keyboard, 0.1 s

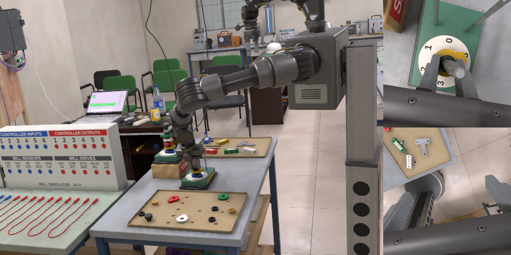R 298 258 2226, 0 100 0, 46 0 89, 110. L -62 661 1695, 14 90 42, 95 0 -31, 23. Base. Camera 746, -3 27 96, 99 12 0

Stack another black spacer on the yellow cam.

L> z13
